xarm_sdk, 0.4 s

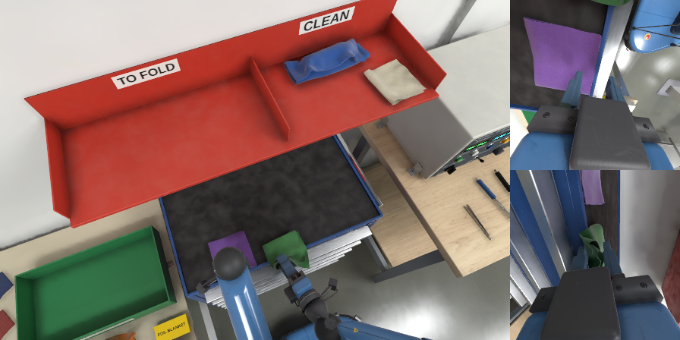R 470 57 26, 93 14 -34, 34 5 94, 30. L 491 202 43, 4 0 -100, -100 1 -4, 44. Base. Camera 345 178 991, 42 -15 -90, -37 -93 -2
right.set_servo_cartesian([470.1, 57.2, 26.2, 110.1, 0.1, 98.6])
right.set_gripper_position(274)
left.set_servo_cartesian([491.0, 201.9, 43.5, -178.0, -0.1, -90.4])
left.set_gripper_position(402)
base.move(0.0, 0.0, 0.0)

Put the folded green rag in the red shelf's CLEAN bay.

right.set_servo_cartesian([471.4, 54.2, 26.7, 110.1, 0.2, 98.5])
right.set_gripper_position(401)
left.set_servo_cartesian([491.3, 202.1, 43.3, -178.0, -0.2, -90.4])
base.move(0.2, 0.0, 0.0)
